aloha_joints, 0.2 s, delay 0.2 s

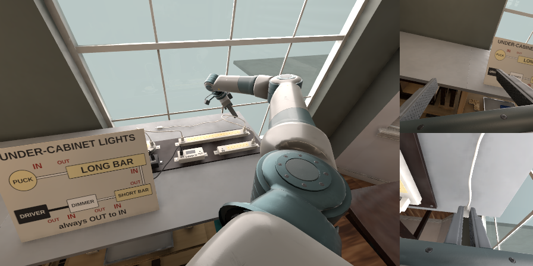R joints 83 77 -94 78 -116 102 -49, 435 -792 52, -37 -44 -82, 76 -65 0, 13. L joints -14 54 56 125 -76 74 -1, 461 470 274, 76 -55 -35, -45 -83 32, 128. Torso joints 634. Base. Head -50 41. Camera 108 -66 568, 48 -58 -65, -77 -64 0
[-0.252, 0.939, 0.981, 2.181, -1.320, 1.293, -0.013, 1.00, 1.441, 1.341, -1.638, 1.356, -2.023, 1.783, -0.856, 0.10, 0.634, 0.000, 0.000, 0.000, -0.877, 0.711]

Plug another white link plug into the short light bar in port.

[-0.252, 0.939, 0.981, 2.180, -1.320, 1.293, -0.013, 1.00, 1.601, 1.550, -1.432, 1.545, -1.697, 1.791, -0.897, 0.00, 0.634, 0.000, 0.000, 0.000, -0.876, 0.711]
